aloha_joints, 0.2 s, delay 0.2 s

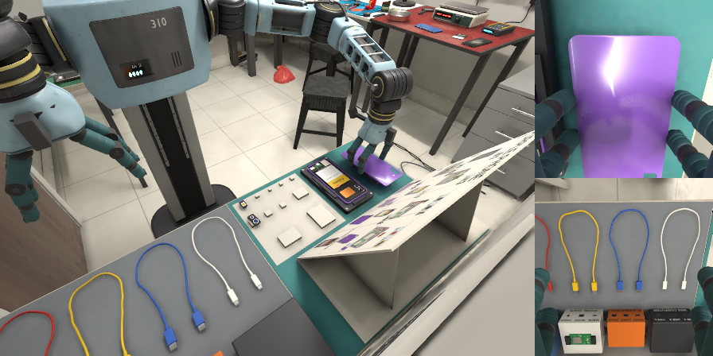R joints 122 46 -103 98 -67 98 141, 463 -198 1046, 0 0 -100, 0 100 0, 112, tips 19 -66 131, 19 66 131, -19 66 131, -19 -66 131. L joints 71 66 -82 85 -97 81 111, 496 407 798, 0 0 -100, -3 100 0, 72, tips 19 44 131, 19 -45 131, -19 -45 131, -19 44 131. Torso joints 623. Base. Camera 809 -123 1297, -59 37 -71, 56 83 -3
[1.246, 1.156, -1.423, 1.484, -1.690, 1.409, 1.933, 0.65, 0.019, 0.044, 0.131, 0.019, -0.045, 0.131, -0.019, -0.045, 0.131, -0.019, 0.044, 0.131, 2.128, 0.806, -1.793, 1.711, -1.169, 1.704, 2.460, 1.00, 0.019, -0.066, 0.131, 0.019, 0.066, 0.131, -0.019, 0.066, 0.131, -0.019, -0.066, 0.131, 0.623, 0.000, 0.000, 0.000]

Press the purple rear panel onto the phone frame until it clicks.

[1.256, 1.084, -1.416, 1.620, -1.725, 1.453, 2.112, 0.51, 0.019, 0.041, 0.131, 0.019, -0.039, 0.131, -0.019, -0.040, 0.131, -0.019, 0.039, 0.131, 2.128, 0.806, -1.793, 1.711, -1.169, 1.703, 2.460, 1.00, 0.019, -0.066, 0.131, 0.019, 0.066, 0.131, -0.019, 0.066, 0.131, -0.019, -0.066, 0.131, 0.623, 0.000, 0.000, 0.000]
